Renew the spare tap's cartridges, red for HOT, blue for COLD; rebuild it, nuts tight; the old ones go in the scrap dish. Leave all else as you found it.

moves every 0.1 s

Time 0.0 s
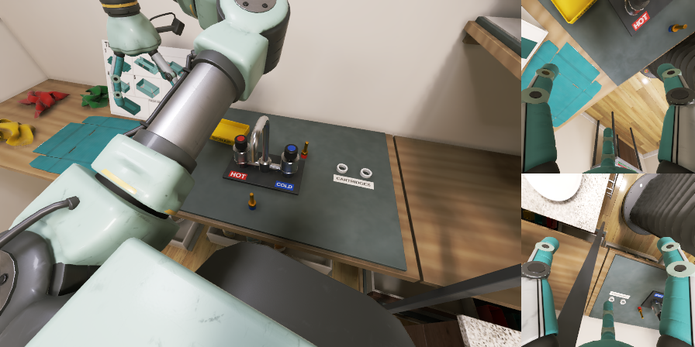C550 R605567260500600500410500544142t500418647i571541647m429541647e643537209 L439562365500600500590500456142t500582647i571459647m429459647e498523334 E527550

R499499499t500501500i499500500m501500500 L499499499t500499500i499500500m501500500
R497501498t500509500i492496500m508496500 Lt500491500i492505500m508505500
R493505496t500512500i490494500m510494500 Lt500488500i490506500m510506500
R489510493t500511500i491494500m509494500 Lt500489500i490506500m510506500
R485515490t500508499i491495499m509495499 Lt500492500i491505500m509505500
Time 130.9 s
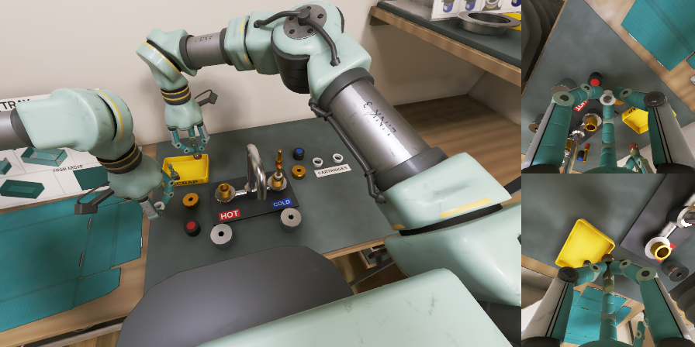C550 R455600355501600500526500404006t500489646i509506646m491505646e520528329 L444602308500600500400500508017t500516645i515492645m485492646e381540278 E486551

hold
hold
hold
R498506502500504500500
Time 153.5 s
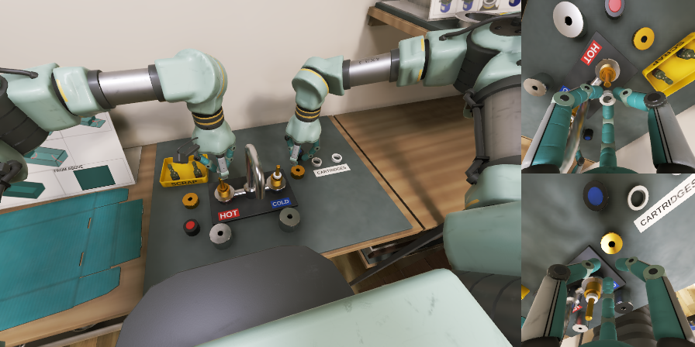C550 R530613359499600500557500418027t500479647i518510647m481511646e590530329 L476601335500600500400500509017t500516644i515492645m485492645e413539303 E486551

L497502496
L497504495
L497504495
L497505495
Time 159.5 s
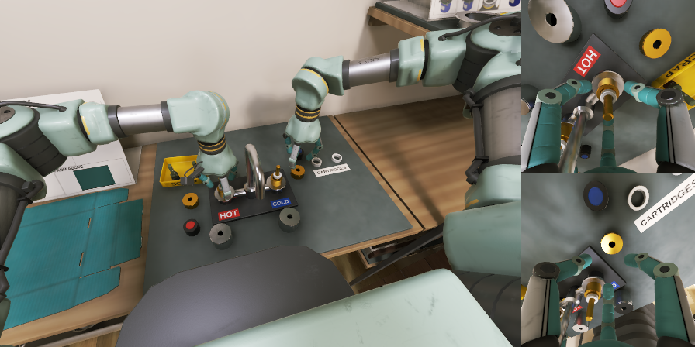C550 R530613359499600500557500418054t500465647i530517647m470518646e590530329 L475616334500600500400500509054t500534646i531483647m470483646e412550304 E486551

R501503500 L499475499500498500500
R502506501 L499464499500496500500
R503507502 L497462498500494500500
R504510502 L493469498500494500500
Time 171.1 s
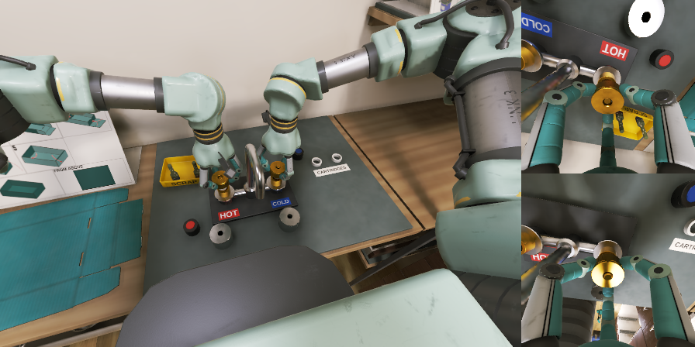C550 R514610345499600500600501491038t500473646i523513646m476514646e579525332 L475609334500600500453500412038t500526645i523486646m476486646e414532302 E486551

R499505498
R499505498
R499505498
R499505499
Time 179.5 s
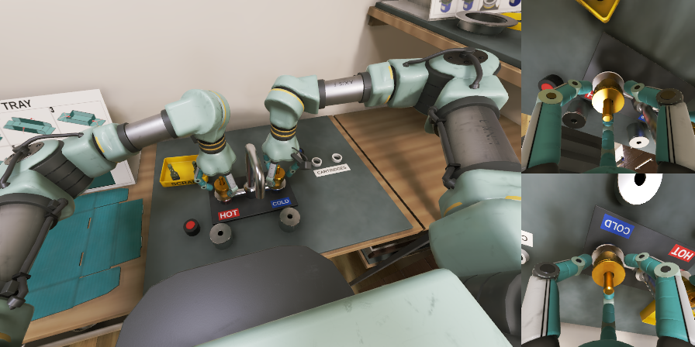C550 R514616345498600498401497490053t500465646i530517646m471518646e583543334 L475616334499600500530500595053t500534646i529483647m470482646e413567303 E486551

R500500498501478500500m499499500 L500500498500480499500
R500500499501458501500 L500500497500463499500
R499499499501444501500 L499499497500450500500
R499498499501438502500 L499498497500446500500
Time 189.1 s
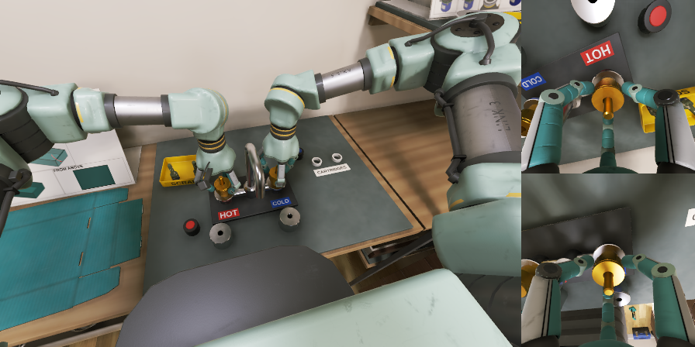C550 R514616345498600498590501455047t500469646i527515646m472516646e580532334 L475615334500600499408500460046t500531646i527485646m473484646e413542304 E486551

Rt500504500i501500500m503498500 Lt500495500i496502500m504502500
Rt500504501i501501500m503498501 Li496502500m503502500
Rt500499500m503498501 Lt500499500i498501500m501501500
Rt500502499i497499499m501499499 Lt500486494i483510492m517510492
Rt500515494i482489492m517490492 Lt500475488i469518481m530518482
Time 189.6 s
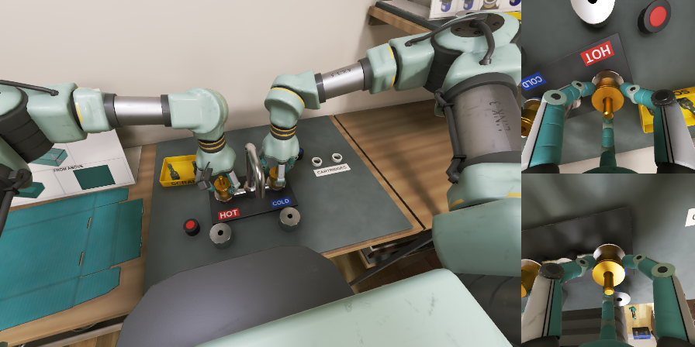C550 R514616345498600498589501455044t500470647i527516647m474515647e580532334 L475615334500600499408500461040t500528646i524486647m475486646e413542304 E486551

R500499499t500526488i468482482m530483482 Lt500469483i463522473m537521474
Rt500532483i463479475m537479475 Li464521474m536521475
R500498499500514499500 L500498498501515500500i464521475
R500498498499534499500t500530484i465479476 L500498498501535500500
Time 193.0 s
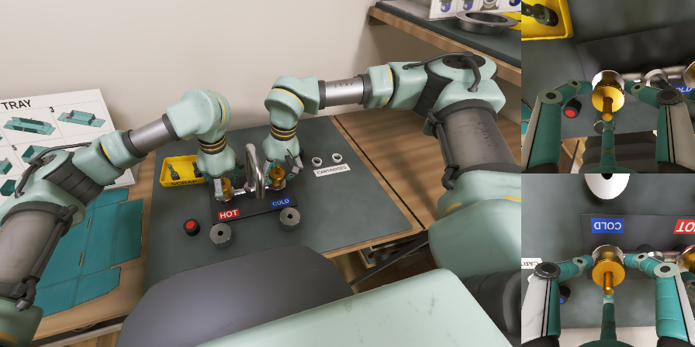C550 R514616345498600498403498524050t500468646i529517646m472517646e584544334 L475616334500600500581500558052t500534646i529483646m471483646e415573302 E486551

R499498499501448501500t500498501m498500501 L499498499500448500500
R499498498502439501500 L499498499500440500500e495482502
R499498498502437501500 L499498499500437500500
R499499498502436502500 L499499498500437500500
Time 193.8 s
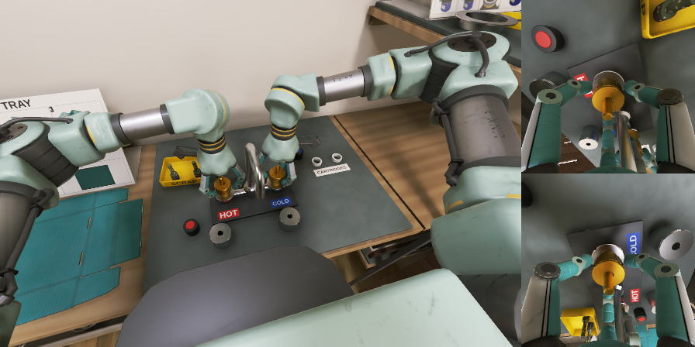C550 R514616345498600498466497406053t500466647i530517646m470517647e582537334 L475616334500600500450500587052t500535647i529483646m471483646e412558303 E486551

R500499498502436501500 L500499498500437500500
R499499498502437502500 L499499499500436500500
R499498498502437502500 L499498499500436500500
R499498499502437502500e497497501 L499498499500436500500e502482501
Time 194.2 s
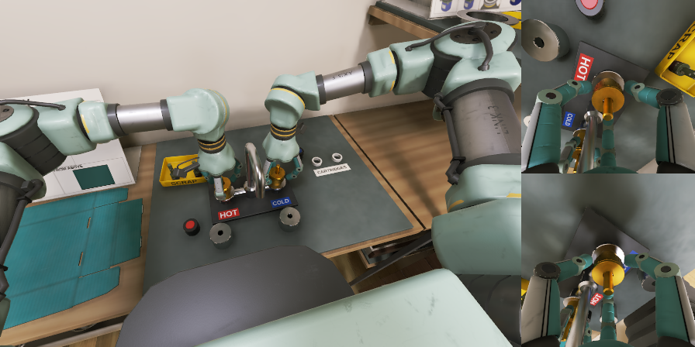C550 R514616345497600498538499408053t500466647i530517646m470517647e581534334 L475616334500600500405500530052t500535647i529483646m471483646e412550304 E486551

R500499499502436501500e495490500 L500498498500437500500
R500499499502437501500 L500498499500438500500
R500499498501451501500 L499499499500452500500
R499498498501471501500 L499499499500471500500
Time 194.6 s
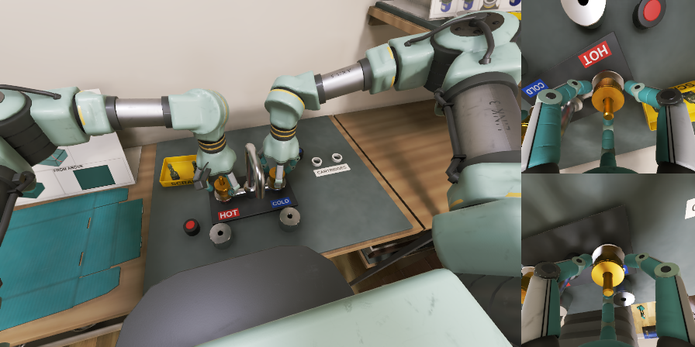C550 R514616345498600498587501451053t500466647i530517646m470517647e580531334 L475616334500600500406499465052t500535647i529483646m471483646e413544304 E486551

R499498498500489500500
L500499498
hold
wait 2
Rt500502500i499500501m502499500 Lt500498500i499501500m501500500
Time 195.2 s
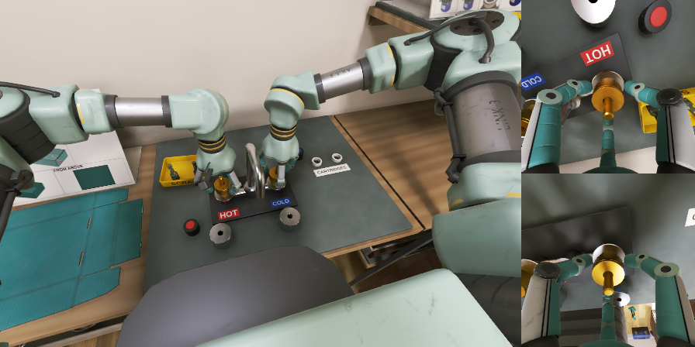C550 R514616345498600498590501456053t500466647i530517646m470517647e579531334 L475616334500600499408499460052t500535647i529483646m471483646e413543304 E486551

Rt500505500i496498501m505497500 Lt500495500i496503500m503502500
Rt500505500i496498500
Rt500505500i495497500m505497500 Lt500495500i496502500m503502500
Rt500505500i495497500m505497500 Lt500495500i496502500m503502500
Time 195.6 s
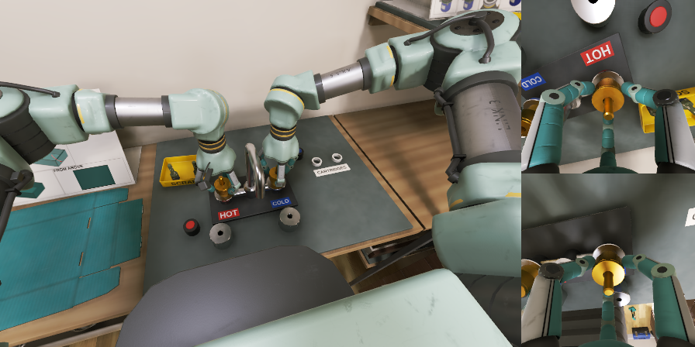C550 R514616345498600498590501456044t500470647i527516647m474515647e579531334 L475616334500600499408499460045t500530647i526485646m473485646e413543304 E486551

Rt500501500i495497500m502499500 Lt500499500i500499500m501500500
R500499499t500509496i489493495m511493495 Lt500492497i489507496m511506496
R500499499t500521491i475485486m525485486 Lt500480491i474515486m525514487
Rt500528486i467481478m533481478 L500499499501501500500t500470484i463522475m536521476
R500498499500515500500t500528486m533481478 L500498499501515500500t500470484i464521475m536521476
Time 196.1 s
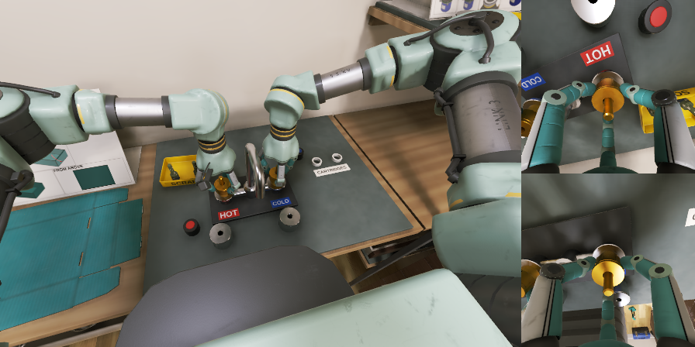C550 R514616345498600498590501456038t500473646i524514646m477513646e579531334 L475616334500600499408499460039t500527646i524486646m476486645e413543304 E486551

R500498499499535499500t500529484i465480476m535480475 L500498499500535500500i464521475m535520476
R500498499499553499500t500530484i464479475m537479474 L499498499500552500500
R500498499499561498500 L500498499500560500500
R500498498499563498500 L500498498500563499500
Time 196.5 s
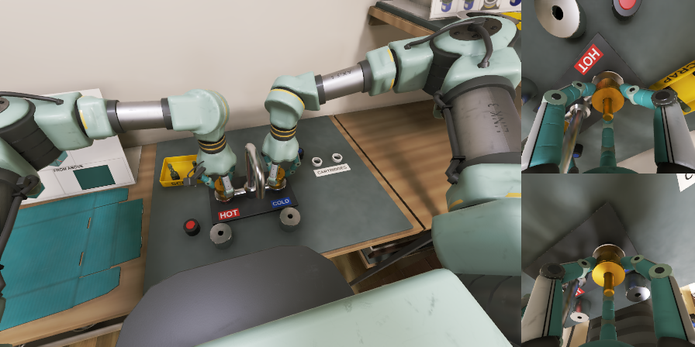C550 R514616345498600498558500419038t500474646i523514646m477514646e581533334 L475616334500600500400500508038t500527645i524486646m476486645e413548304 E486551

R500498498498563498500 L500498498500564500500
R500498498498563499500 L500498498500564500500e499525499
R500498498498563499500e501508501 L500498498500563500500
R500498498498564498500 L500498498500563500500
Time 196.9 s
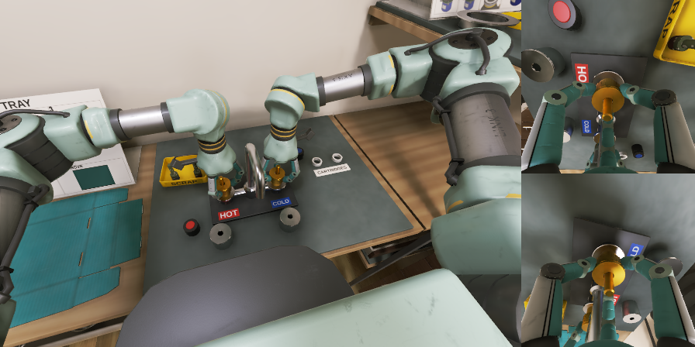C550 R514616345498600498498498400038t500474645i524514646m477514646e582536334 L475616334500600500425500567038t500527645i524486646m476486645e412555303 E486551

R500498498498564498500 L500498498500563499500
R500498498498564498500 L500498498500564499500
R500498498498563498500 L500498498500564499500e503524498
R500498498498563498500 L500498498500564500500
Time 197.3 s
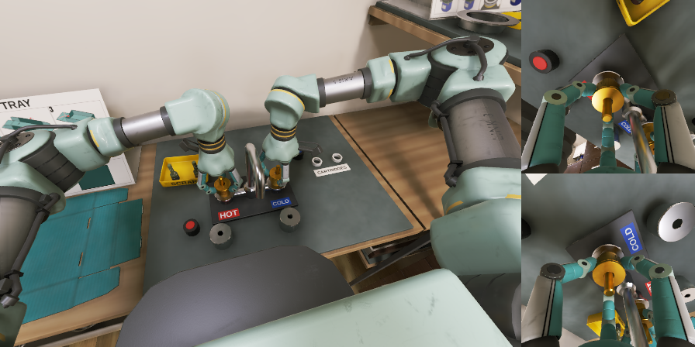C550 R514616345498600499425497434038t500474645i524514646m477514646e583539334 L475616334500600499499501600038t500527645i524486646m476486645e412563303 E486551

R500498498498563499500i463478474m536477474 L500498498500563500500
R499498498498564499500 L500498498500563500500e507524498
R499498498498563499500 L499498498500563500500
R499498498498549499500 L499498498500549500500
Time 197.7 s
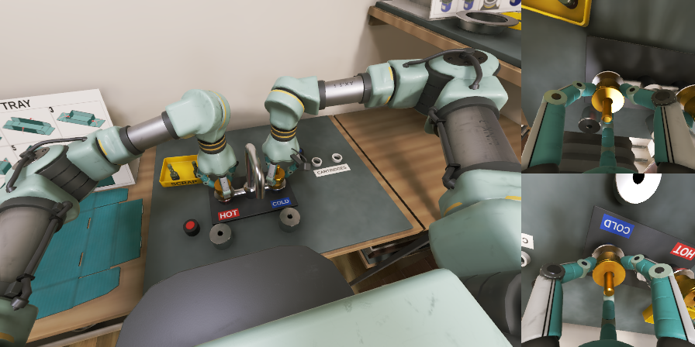C550 R514616345498600499400498502038t500474645i524514647m478514646e583544334 L475616334500600500566501575038t500527645i524486646m476486645e414570302 E486551

R499498498498529499500 L499498498500529500500
hold
Ri462479473m535477474
hold
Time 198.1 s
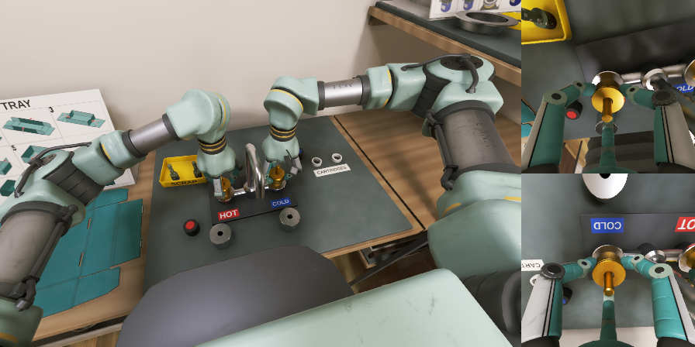C550 R514616345498600498404499527038t500474645i524514647m478514646e583545334 L475616334500600500583501556038t500527645i524486646m476486645e415572302 E486551

R499498498500500501500
hold
hold
hold
hold
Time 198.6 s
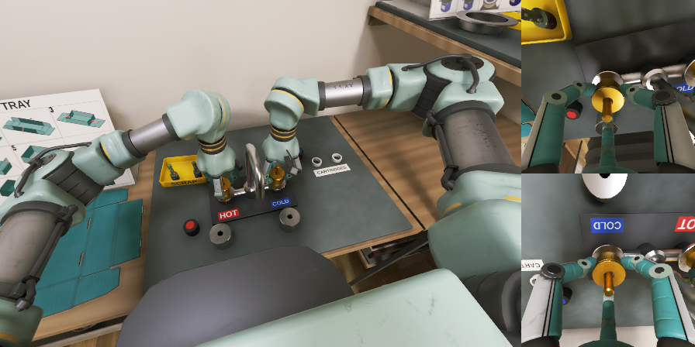C550 R514616345498600499404498527038t500474645i524514647m478514646e583545334 L475616334500600500583501556039t500527646i524486646m476486645e415572302 E486551

Rt500526487i465481476m532479478 Lt500474487i467519478m532519480
Rt500512495i483490492m516490493 Lt500488495i483509493m516509493
Rt500499500i500500501m500500501 Lt500501500i500500501m500500501
Rt500498500i501501500m499501500 Lt500502500i501499500m499499500
Rt500498500i502502500m498501500 Lt500502500i502498500m498499500
Rt500497499i503502499m498502499 Lt500502499i502498499m497498499
Rt500495500i504502499m496503500 Lt500502500
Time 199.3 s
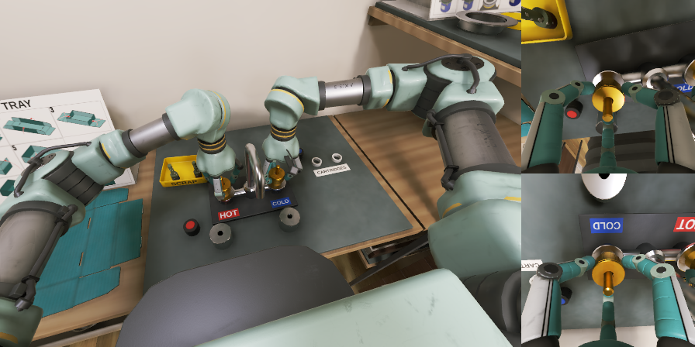C550 R514616345497600498404498527044t500470646i526516647m475515646e584545334 L475616334499600500583501556045t500530646i526485646m474485646e415572302 E486551

Rm495503501 Lm499499500
Rm496501501 Lt500501500i502499500m499499500
R500498499500485500500t500499501m498500500 L500499498500485499500t500502501m499499501
R500498498501465500500 L500499498500465500500i502499501m498499501e498493501
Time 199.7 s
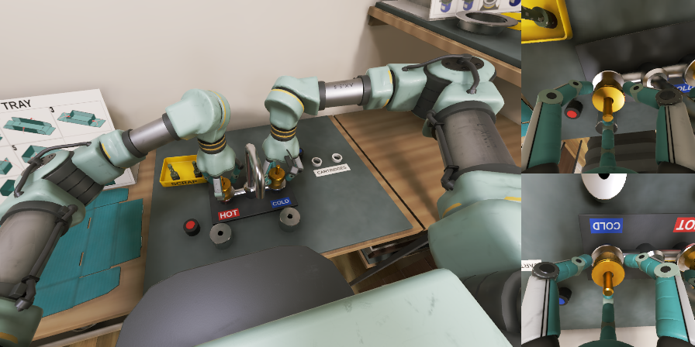C550 R514616345497600498404498527053t500466646i530517646m470517647e584545334 L475616334499600500583501556049t500532646i528484646m472483646e415572302 E486551

R499498499502447501500 L499498499501447500500t500502501
R499499498502440501500e494488501 L499498499501440500500
R499498499502438502500 L499498499501438500500
R500498498502437501500 L500499498500437500500
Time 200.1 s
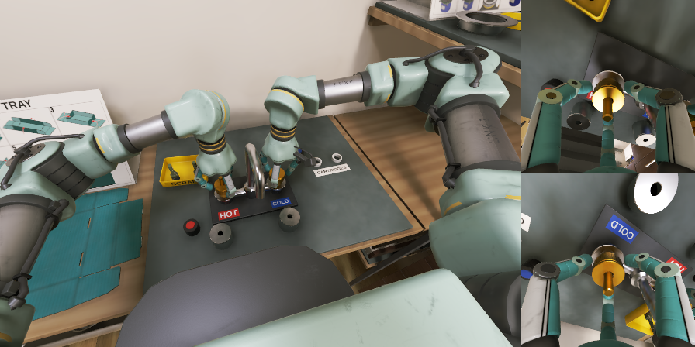C550 R514616345498600498408497462053t500466647i530517646m470517646e583541334 L475616334500600500530500595052t500534647i530483647m470483646e413566303 E486551

R500498498502436502500 L499499499500436500500
R499499498502436501500 L499499499500436500500e498480502
R499499499501437501500e495488500 L499498499500437500500
R499499499502437501500 L500498498500437500500
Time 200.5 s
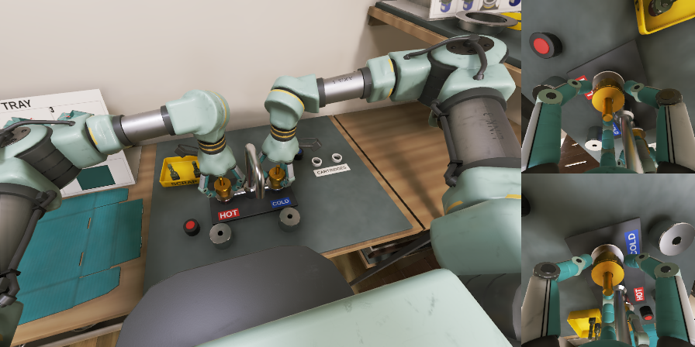C550 R514616345498600498458497409053t500466647i530517646m470517646e582538334 L475616334500600500458500591053t500534647i530483647m470483647e412558303 E486551

R500498499502437501500 L500498498500437500500
R500498498502436502500 L499498499500437500500
R500498498501436502500 L500499499500437500500e501484501
R499499499501437502500 L500498499501437500500
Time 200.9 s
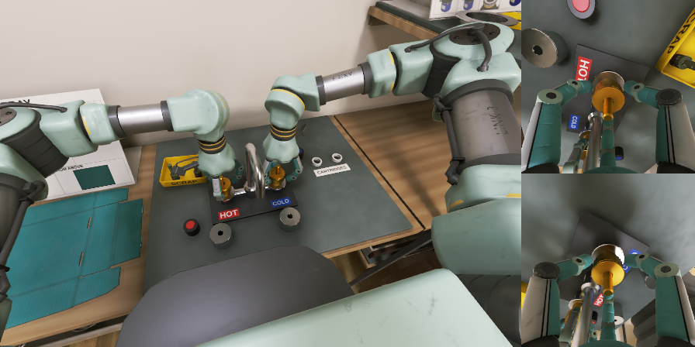C550 R514616345498600498530499405053t500466647i530517646m470517646e581534334 L475616334500600499408500539053t500534647i530483647m470483647e412551304 E486551

R499499499502437501500 L500499498501436500500
R499499499502437501500 L499499498500437500500
R500498498502451501500 L499499499500451500500
R500498499501471501500 L499498499500471500500
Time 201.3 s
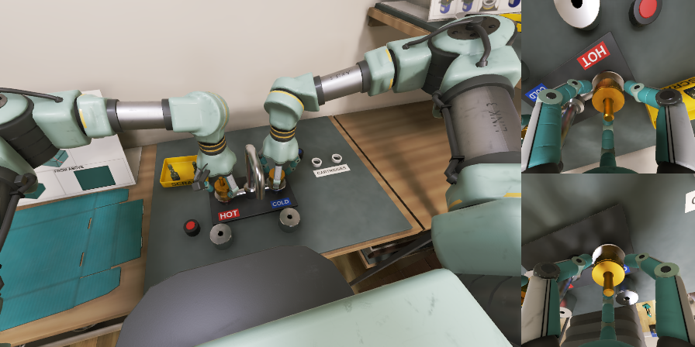C550 R514617345498600498585501447053t500466647i530517646m470517646e580532334 L475617334500600500405500469053t500534647i530483647m470483647e413545304 E486551

hold
hold
hold
Rt500502500i499499500m501499500 Lt500498500i498501500m501501500
Rt500505500i496498500m504498500 Lt500495500i495503500m504503500
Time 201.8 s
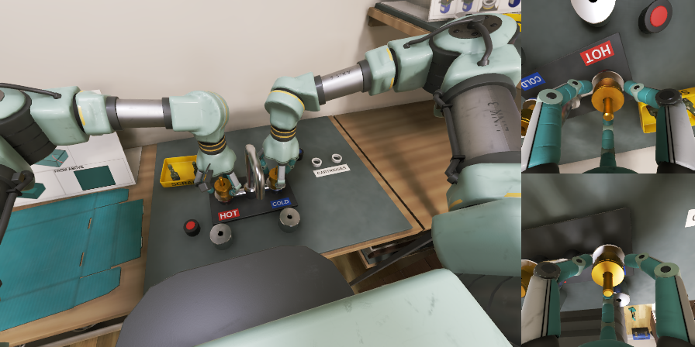C550 R514617345498600498590501456052t500467647i529517646m470517646e580532334 L475617334500600500408500460051t500533647i529483647m471483646e413544304 E486551

Lt500495500
Rt500505500i496498500m504498500 Lt500495500i495503500m504502500
Rt500505500i496498500m504498500 Lt500495500i495503500m504502500
Rt500499500i496498500m504498500 Lt500498499i497502499m503501499
Rt500508497i491494497m509494497 Lt500486494i482511491m518510492
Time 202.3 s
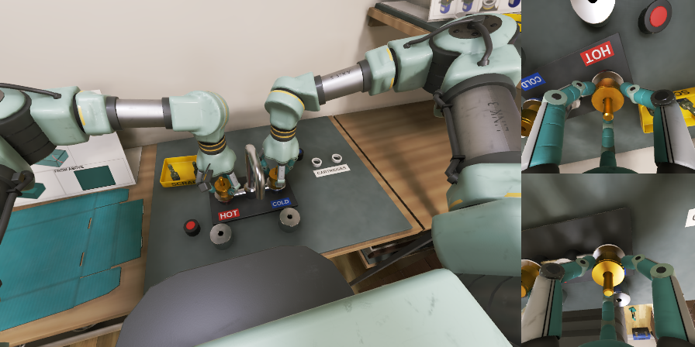C550 R514617345498600498590501456044t500470647i525515647m474515647e580532334 L475617334500600500408500460042t500528647i525486647m474485647e413544304 E486551

Rt500520491i477486488m524486488 Lt500474487i468518480m531518481
R499499498500501500500t500531484i465480476m535480476 L500499499500501500500t500469483i462522473m537522474
R499499498500515499500t500532483i464480475m536479474 L500498499500515500500i463521474m536521475
R499498498499535499500t500531484 L500498499500535500500
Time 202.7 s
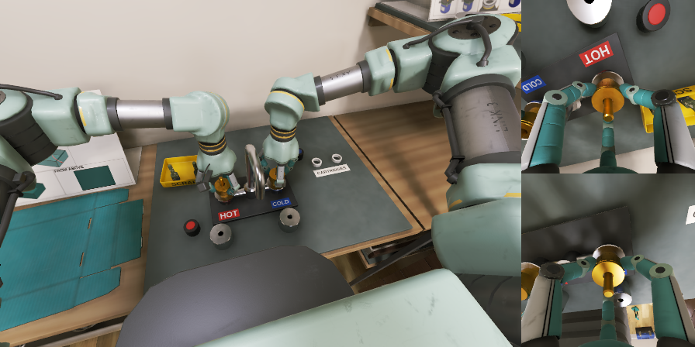C550 R514617345498600498586501449039t500473646i524514646m476514646e580532334 L475617334500600499405499468038t500526646i523486646m476486646e413544304 E486551

R500498498499552499500m535479476 L500498499500552499500
R500498498498560499500i465479476e500508501 L500498499500560499500
R500498498498563498500 L500498499500563499500
R500498498498563498500 L500498498500564500500
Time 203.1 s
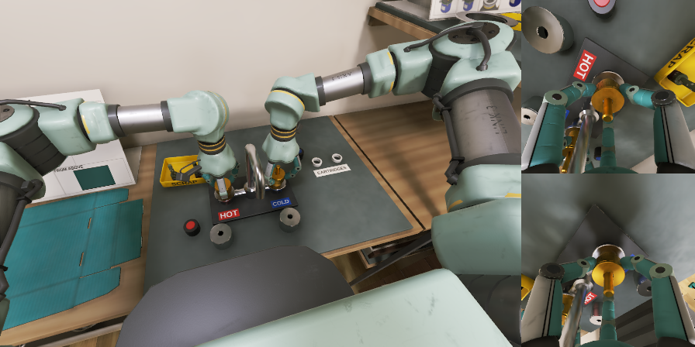C550 R514617345498600498543499410039t500473645i524514646m476514646e581534334 L475617334500600499403500526038t500526646i523486646m476486646e412550303 E486551

R500498498498564498500 L500498498500564500500e499525499
R500498498498564498500 L500498498501563500500
R500498498498564498500 L500498498500563500500
R500498498498564498500 L500498498500563500500
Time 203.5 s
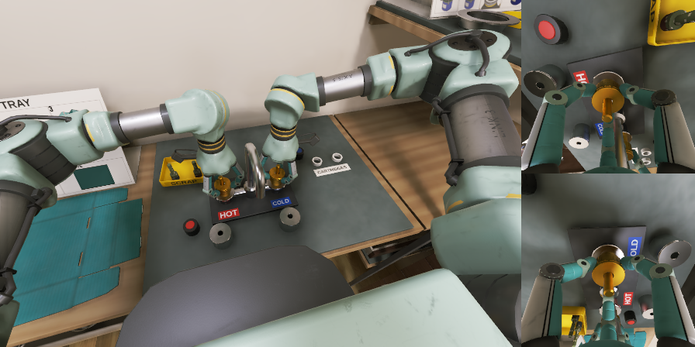C550 R514616345498600498470498405039t500473645i524514646m476514646e582537334 L475616334500600500446500584038t500526645i523486646m476487646e412557303 E486551

R499498498498563499500e500509502 L500498498500564500500e504525499
R499498498498563499500 L500498498500564499500
R499498498498563499500 L500498498500564500500
R499498498498564499500 L500498498500563500500
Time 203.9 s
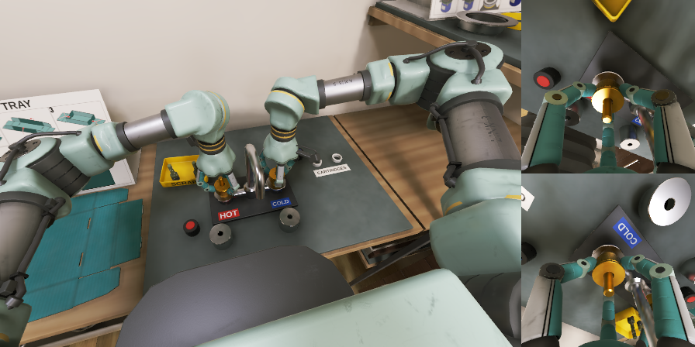C550 R514617344498600499414497449039t500474645i524514646m477514646e583540334 L475617334500600500517500598038t500526645i523486646m476487646e413565302 E486551

R499498498498564498500t500529485i464479474m535478475 L500498498500563500500e507524498
R499498498498563499500 L500498497500563500500
R499498498498549499500 L499498497500549500500
R499498498498529500500 L499498497500529500500
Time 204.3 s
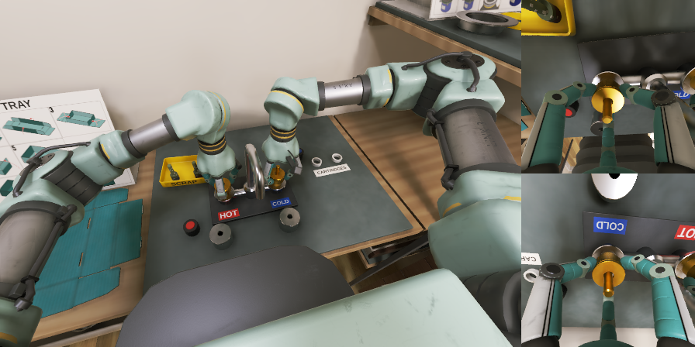C550 R514617344498600499402498518039t500473645i524514646m477514645e583544334 L475617334500600500577500564038t500526646i523486646m476487646e414572302 E486551

hold
hold
hold
Li465522474m537519475
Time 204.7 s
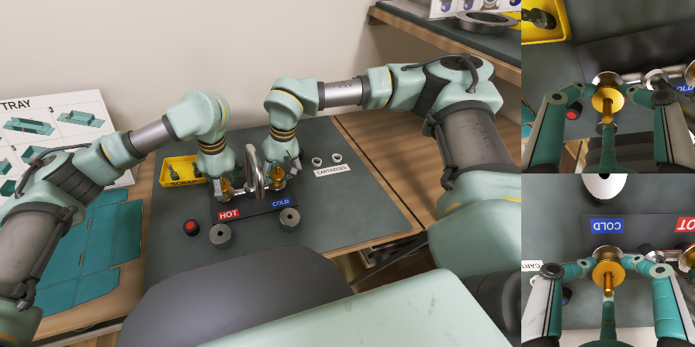C550 R514617344498600498404499527039t500473645i524514646m477514645e583545334 L475617334500600500583500556038t500526646i523486646m476487646e415573301 E486551

hold
Rm534478476
L499498498
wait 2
Rt500520492i474485486m524484487 Lt500480492i475516486m526514487
R499497498t500505499i493496498m506496498 Lt500495499i493504498m507504498
